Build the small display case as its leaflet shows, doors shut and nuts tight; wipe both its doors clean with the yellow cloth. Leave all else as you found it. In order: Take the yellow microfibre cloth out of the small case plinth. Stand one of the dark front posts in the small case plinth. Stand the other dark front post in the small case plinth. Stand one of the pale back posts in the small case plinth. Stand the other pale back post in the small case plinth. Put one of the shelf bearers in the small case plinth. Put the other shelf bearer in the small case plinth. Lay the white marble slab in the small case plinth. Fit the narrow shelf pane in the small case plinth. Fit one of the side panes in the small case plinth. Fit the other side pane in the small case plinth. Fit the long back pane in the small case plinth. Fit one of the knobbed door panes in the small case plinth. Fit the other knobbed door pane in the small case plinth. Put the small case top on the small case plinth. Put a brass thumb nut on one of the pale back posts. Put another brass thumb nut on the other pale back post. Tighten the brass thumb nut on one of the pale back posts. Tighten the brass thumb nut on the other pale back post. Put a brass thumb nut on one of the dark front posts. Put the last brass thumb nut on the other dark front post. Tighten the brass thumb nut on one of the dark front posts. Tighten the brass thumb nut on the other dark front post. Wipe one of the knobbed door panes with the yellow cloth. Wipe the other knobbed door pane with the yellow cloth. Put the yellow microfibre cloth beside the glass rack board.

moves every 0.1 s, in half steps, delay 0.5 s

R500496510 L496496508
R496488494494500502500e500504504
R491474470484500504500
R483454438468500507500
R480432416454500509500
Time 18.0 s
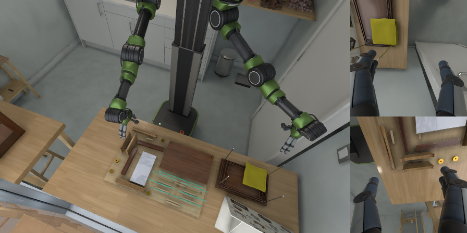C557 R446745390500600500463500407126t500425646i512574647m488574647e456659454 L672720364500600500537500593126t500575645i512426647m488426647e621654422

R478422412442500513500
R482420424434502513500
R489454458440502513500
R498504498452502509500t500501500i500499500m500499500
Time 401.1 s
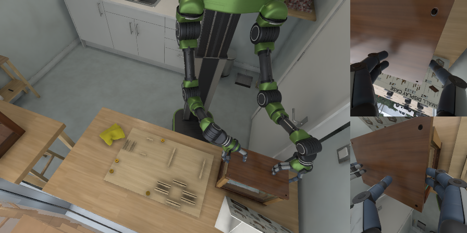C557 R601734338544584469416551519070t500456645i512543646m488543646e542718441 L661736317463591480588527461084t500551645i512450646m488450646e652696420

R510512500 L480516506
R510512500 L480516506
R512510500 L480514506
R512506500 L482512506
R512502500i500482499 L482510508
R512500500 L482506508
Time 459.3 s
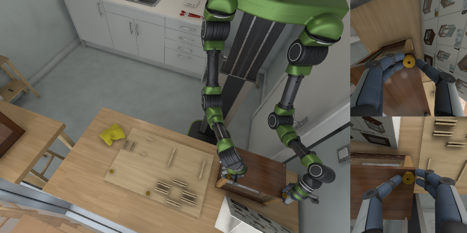C557 R590740318499600500400499509028t500477645i512522646m488522646e566696407 L659739294501600502442502418023t500522644i512483646m488482646e666709389

R498498504500616500500t500508497i500493498m500493498 L498496504500616500500t500480491m500519492
R498496504500638500500t500509497i500494498m500493498 L500496504500638500500i500518493
R500496504500648498500t500510496i500494498m500493498 L500496504500648502500t500481492i500517493m500518493
R500498504498650498500t500512495i500493497m500492497 L500496502500652502500m500517493
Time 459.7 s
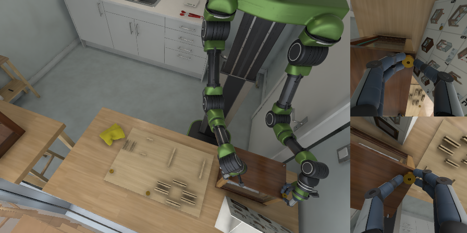C557 R590739318500600500402500482021t500480645i512518647m488518647e566690401 L659739293500600500467500406015t500518643i512486645m488485646e664711393

R500496504496630498500t500506498i500496499m500496499 L498496502500632502500t500490496i500508497m500509497
R500496504496592500500t500500501i500500501m500501500 L498494502500594502500t500499500i500499500m500501500
R500496504496554500500t500498500i500502500m500502500 L498494502500554502500t500501500i500498500m500499500
Rt500497500i500503500m500503500 Lt500502500i500498500m500498500
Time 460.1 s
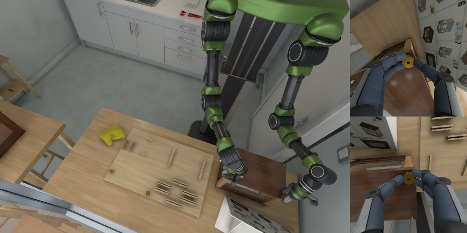C557 R590740318499600501409499541017t500482645i512515646m488516646e566697409 L659740293501600500419501442015t500518643i512486645m488486646e667709388

Rt500496500i500504500m500504500 Lt500502500i500498500m500498500
Rt500497500i500503500 L500498504
Rt500499500i500503500m500503500 Lm500499499
Rt500499500i500503500m500502500 Lt500498499
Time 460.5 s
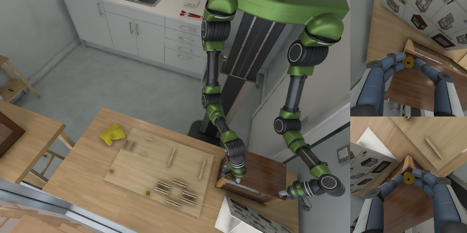C557 R590739318500600500454500589019t500480645i512516647m488517646e568703417 L659739293501600499400501505018t500520644i512485646m488484646e669703378

Lt500499500i500496500m500496500
Rm500501500 Lt500501501
R500498504500496500500i500501500 L498498504500496500500
R500498504500488500500 L498498502500488500500
R500498504500462500500 L498498502500460500500i500499500m500499500
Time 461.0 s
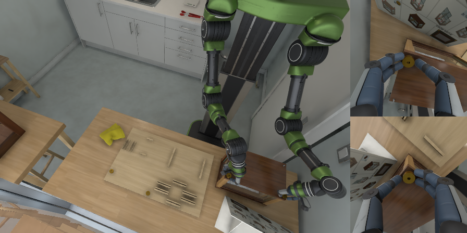C557 R590739318500600500461500592027t500477645i512521647m488521646e569703418 L659739293500600499401500512022t500522644i512482646m488482646e669701376

R498498504500420500500 L500498502500420500500t500501500i500499500m500499500
R496498502500384500500 L500498504500384500500t500501501
R498498502500362500500 L498496504498362500500
R498498500500352498500 L496496504498354502500t500501501i500499501
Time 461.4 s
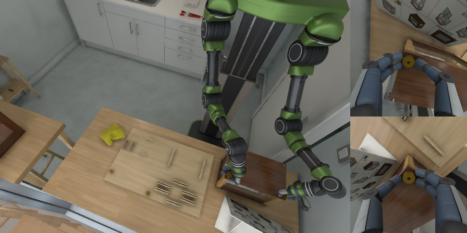C557 R590739318500600500460500591029t500476645i512523647m488522646e569703418 L659739293500600499401500511026t500522645i512479646m488479646e669701376

R500496500500350498500 L496498504496352502500m500499500
R500496500500370496500t500505500i500495500m500495500 L496496502496372502500t500495500i500504500m500504500
R502496502500408496500 L498496502496408500500i500505500
Rt500505500i500495500 L498496502t500494500i500505500
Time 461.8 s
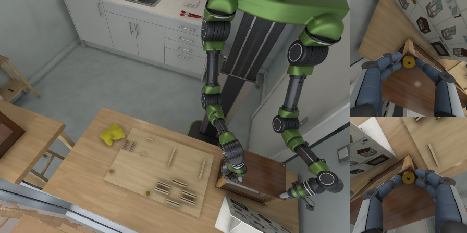C557 R590740318499600500425499566029t500476645i512523647m488523646e567702415 L659739293501600501406501467028t500523645i512478646m488478646e668705381

R500496504500486498500t500501500i500499500m500500499 L498498504498488500500t500500499i500505500m500504500
R498496504500530500500t500506497i500496498m500496498 L498498504500530500500t500497499i500502500m500501500
R498498504500578500500t500514494i500490496m500490496 L500498504500578498500t500491496i500505497m500505498
R498498504500618500500t500520491i500485494m500485495 L500498504500616498500t500486495i500507497m500507497
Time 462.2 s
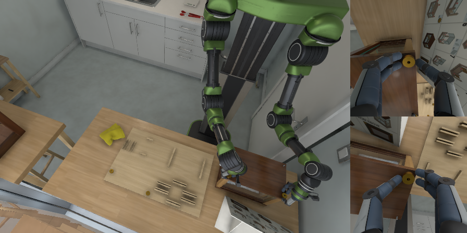C557 R590740318499600500400499493025t500478645i512521647m488521646e566693404 L659739294500600501456501410025t500522646i512479647m488479646e665710391

R498496504500640500500t500521490i500485494m500485494 L500498504500638500500t500486495i500507497m500508497
R498496506498648500500 L500496504500648502500t500483493i500509497m500509497
R500496506498650498500t500521490m500485494 L500496504500652502500t500481492i500511496m500511496
R500496506496630498500t500511496i500493498m500492498 L500496504500632502500t500491497i500506498m500506498
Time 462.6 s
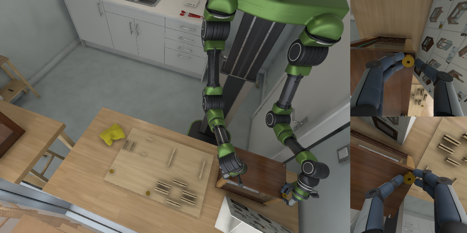C557 R590739318500600500401500489019t500482645i512517646m488518645e566691401 L659739293500600500460500408020t500520645i512483647m488482646e664711392

R500496504496594498500t500500501i500500501m500500501 L500494504500594502500t500501500i500499500m500500501
Rt500499500i500502500m500502500 Lt500502500i500498500m500498500
R502496504498514500500t500498500i500503500m500503500 L500496502502514502500t500503500i500497500m500497500
R500498504500470500500t500498499i500502499 L500498502500472500500t500503500i500497500m500497499
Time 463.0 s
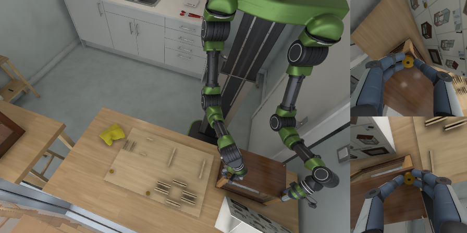C557 R590740317499600501420499559015t500483644i512515645m488516645e567699411 L659740293501600500409501459016t500518644i512484645m488484645e667707386

R500498504500422502500 L500498502500422500500m500498500
R498498502500384502500 L500498502500384500500
R498498502498362500500 L498496504498362502500
R498498502498354498500t500501500 L496496504498354502500
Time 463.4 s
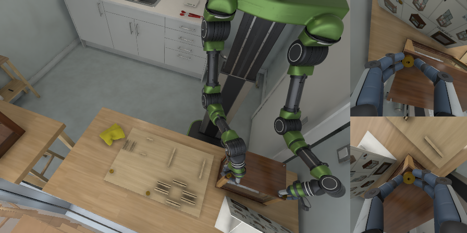C557 R590739318501600500458500591020t500480645i512517646m488517646e569703417 L659739294501600499400501508020t500520645i512483646m488482646e669702377

R500496500500350496500t500500501i500502500m500501500 L496498504498352500500i500499500m500499500
R500496500500370496500t500497501i500498501m500497501 L496496502496372500500t500496501i500503501m500503501
R500494500500408496500t500497501m500497501 L498496500496408500500
Li500504501
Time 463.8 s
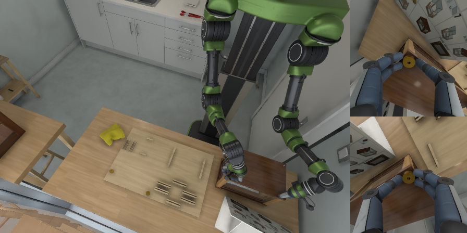C557 R590740318499600501424498565023t500479644i512518645m488519646e568702415 L659739293501600501406501467025t500522645i512480646m488480646e668705381

R500496504500488498500t500505499i500498499m500498499 L500498502498488500500t500498499i500501500m500501500
R500498504500530500500t500516495i500491497m500490496 L498498504498530500500t500491496i500506497m500506497
R500498504500578500500t500525489i500484493m500482492 L498498506500578500500t500485493i500511495m500511495
R500498504500616500500t500522490i500484493m500482492 L500498504500616498500t500488495i500509497m500509497
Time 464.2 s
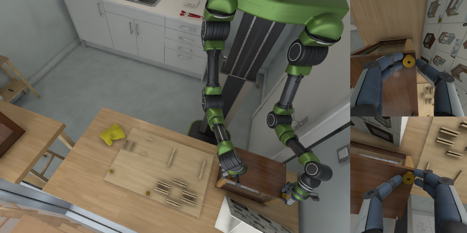C557 R590740318499600500400499493024t500477645i512518646m488518646e566693404 L659739294500600501456501410023t500521645i512481646m488481646e665710391

R498498504500638500500t500517493i500488495m500484494 L500496504500640500500t500484493i500511496m500510496
R498496506500648498500t500518493i500487495m500483494 L500496504500648500500t500481492i500513495m500512496
R500496506498650498500t500520491i500485494m500481493 L500496504500652502500t500481491m500513495
R500496506496630498500t500511496i500492498m500491497 L500494504500632502500t500490497i500506498m500507498
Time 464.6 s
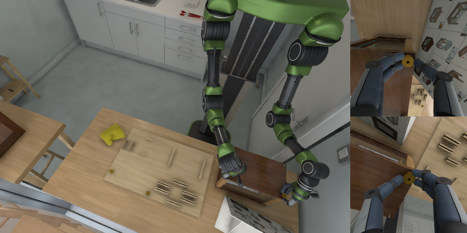C557 R590739318500600500401500489017t500481644i512515645m488516646e566691402 L659739293500600500460500408018t500518645i512483646m488483646e664711392

R502496504496592500500t500501500i500501500m500501500 L500494504500594504500t500501500i500499500m500500501
R502496504496554500500t500499500i500502500m500502500 L500494504500554502500t500502500i500498500m500499500
R502496504498526500500t500498500i500503500m500503500 L500496502502526502500t500503500i500497500m500497500
Lt500502500
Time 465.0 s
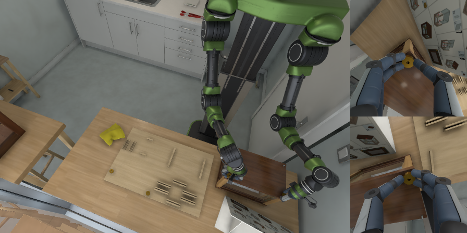C557 R590740317499600501420499559015t500482644i512513645m488515646e566699411 L659740293502600500409502460016t500518644i512485645m488484645e667707385

Rt500499499 Li500498500
Ri500500499
Lt500501500i500497500m500498500
R500498502500498500500i500499499 L498498504500498500500
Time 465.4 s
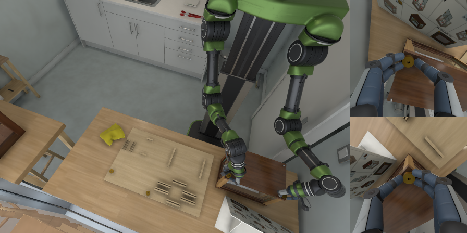C557 R590739318500600500458500591020t500480644i512516645m488518646e569703417 L659739293500600499400500509020t500520645i512483646m488483646e669702377

R498498502500492500500t500502500 L498498504498492500500m500498500
R498498502500478500500 L500498504498478500500t500501501i500498501m500498501
R498500504500440500500 L500498504500440498500t500501501
R498500504500400500500 L500498504500400500500
R498498504500370500500i500498499 L498498504500370500500t500501500m500499500
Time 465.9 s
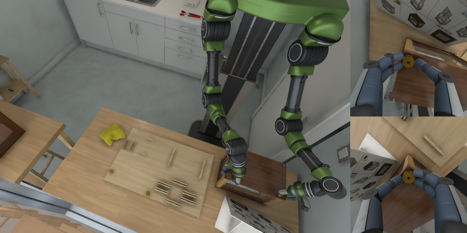C557 R590739318500600500461500592023t500479643i512518645m488519646e569703418 L659739293500600500401500512024t500522645i512480646m488480646e669701376

R498498502498356500500i500499500 L498498504498356500500
R498496502498352498500 L498496504498352500500
R500496502500356498500t500496502i500500502m500497501 L496496504496358500500t500496500i500504500m500504500
R500496502500388496500i500499502 L496496502494390500500t500495500i500505500m500505500
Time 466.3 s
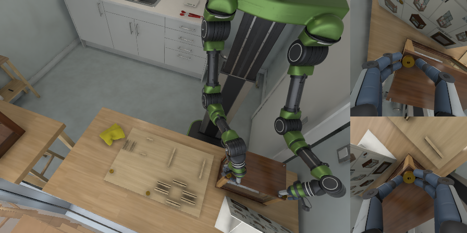C557 R590739318500600500450500587022t500480644i512518645m488519646e569703417 L659739293500600500400500500028t500523645i512478646m488478647e669702378

R502496502500428496500t500498501i500501501m500500501 L496496500494430500500t500495500i500505500m500505500
R500496502500472498500t500511497i500494498m500492497 L498496500496472500500t500499500i500501500m500501500
R500496502500506500500t500522491i500486494m500484493 L498498504500506500500t500493497i500505498m500505498
R500498502500556500500t500527487i500480491m500479490 L500498506500554500500t500487494i500510496m500510496
